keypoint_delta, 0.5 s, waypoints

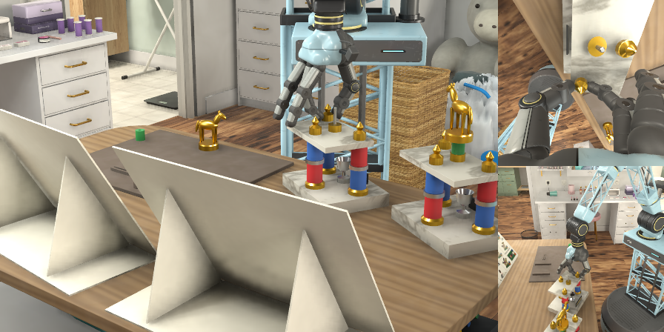R 161 491 1715, 0 100 0, -92 0 -40, 20, tips 0 -23 175, 30 102 173, 0 21 177, -30 102 173. Camera 659, -1 34 94, 100 2 0

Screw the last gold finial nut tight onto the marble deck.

R500499498485500471516500530t500511496i500494502m500483494r500492502
